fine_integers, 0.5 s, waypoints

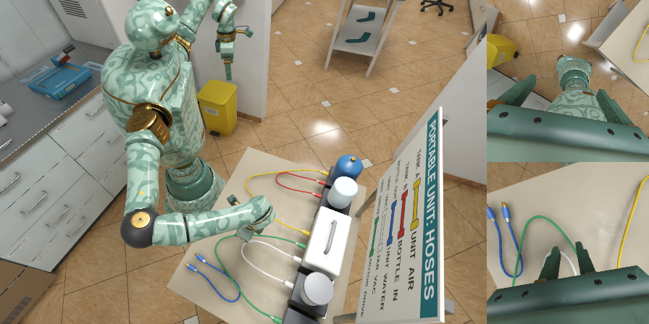R 351 -453 99, -21 13 -97, 46 89 1, 29. L 290 138 336, 0 0 -100, 0 -100 0, 110. Base. Camera 380 -741 898, -4 58 -81, 100 1 -4
35054,-45270,9859,-6794,-28212,-1062,2862,29040,13783,33635,31410,15,-15,11000,0,0,0

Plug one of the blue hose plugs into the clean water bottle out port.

20460,-57501,8130,-6294,-25143,-1958,2862,29039,13780,33636,31418,16,-1,11000,10,-3,1
